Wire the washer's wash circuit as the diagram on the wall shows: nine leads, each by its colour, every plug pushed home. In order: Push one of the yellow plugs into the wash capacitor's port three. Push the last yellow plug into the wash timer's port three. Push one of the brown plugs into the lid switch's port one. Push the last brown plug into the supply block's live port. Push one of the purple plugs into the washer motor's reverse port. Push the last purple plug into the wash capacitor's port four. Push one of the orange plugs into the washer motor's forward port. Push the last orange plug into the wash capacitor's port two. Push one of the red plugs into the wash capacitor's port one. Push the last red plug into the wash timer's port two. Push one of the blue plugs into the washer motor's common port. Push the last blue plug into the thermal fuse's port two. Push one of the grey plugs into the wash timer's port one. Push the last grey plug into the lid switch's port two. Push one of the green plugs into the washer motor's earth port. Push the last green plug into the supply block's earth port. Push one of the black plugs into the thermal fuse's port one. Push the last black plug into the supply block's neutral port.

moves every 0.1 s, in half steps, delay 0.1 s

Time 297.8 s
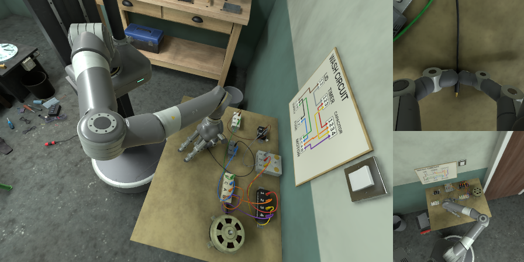C557 R532692346500598480412490453000t500487658i530625657m500509661r470625657e453604304

Rt500501499i500498502m500495497r500496503
R500500500t500502499i500496503m500494497r500495504
R500488500i500496504r500495504e500496500
R500474500r500495504
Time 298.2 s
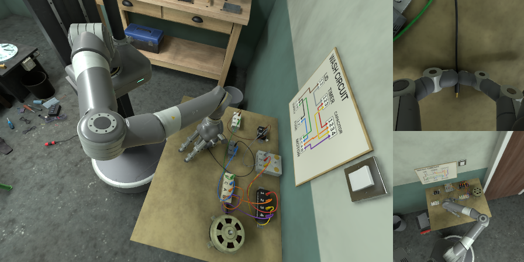C557 R532691345499598480412490453000t500488658i530622660m500507660r470621660e454604304

R500458500i500496503
R500448500i500497502e498460501
R500466500e501480502
R499488498t500503498i500498502r500498501
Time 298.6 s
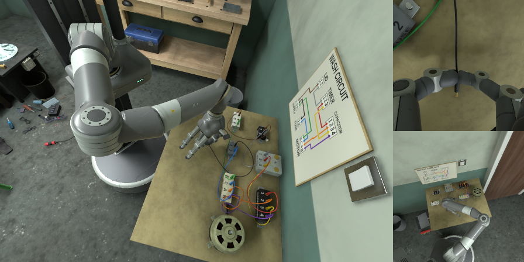C557 R532682346500598480412490453000t500488658i530618663m500507660r470617663e453598304

R500500500
hold
Ri500501499
hold
R503482501497502499500
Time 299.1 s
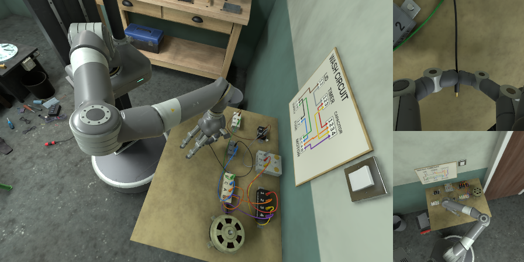C557 R532682346499598480412490453000t500488658i530616664m500507660r470615664e453597304

R508450507492502497500i500500499e513456509
R518438518485502492500i500498501e527440518
R528452526476502487500e548438530
R533464531471504485500e566440544
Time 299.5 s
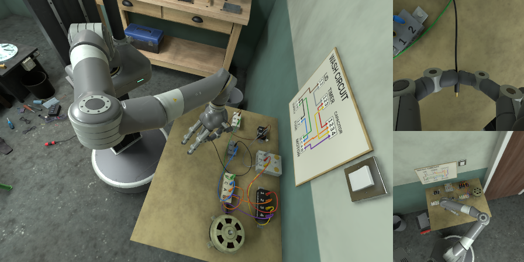C557 R535672348504596471411490455000t500488658i530617663m500507660r470615664e459585308

R536468534469504486500e573440554
R536468534468504484500e575440564
R536468534468504484500e574442571
R534470534467504487500e577448581
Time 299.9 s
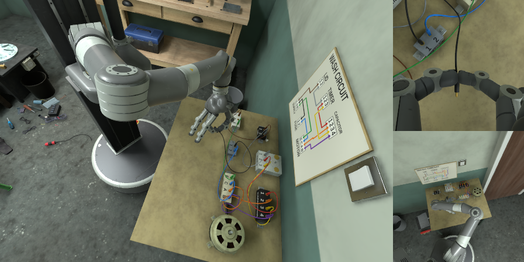C557 R543665355513585449409490461000t500488658i530616664m500507660r470615664e475572321

R534472534467504487500
R537474535467506487500
R540480536470510488500e573472605
R544488541471512492500e570488608
